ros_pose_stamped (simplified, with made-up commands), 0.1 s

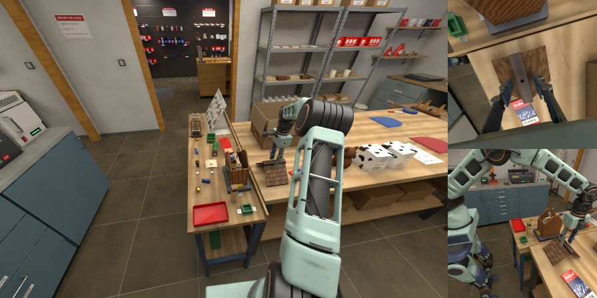R 615 -219 154, 0 0 -100, 100 8 0, 50. Base. Camera 6 127 739, 78 -8 -62, -10 -100 0
pose: {position: {x: 0.6149, y: -0.2189, z: 0.1542}, orientation: {x: 0.678, y: 0.735, z: 0.002, w: 0.000}}
gripper: {position: 0.0503}
base: {forward: 0.0000, left: 0.0000, turn_left: 0.000}

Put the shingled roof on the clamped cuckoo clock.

pose: {position: {x: 0.6150, y: -0.2188, z: 0.1544}, orientation: {x: 0.679, y: 0.735, z: 0.002, w: 0.000}}
gripper: {position: 0.0103}
base: {forward: -0.0002, left: 0.0000, turn_left: 0.000}
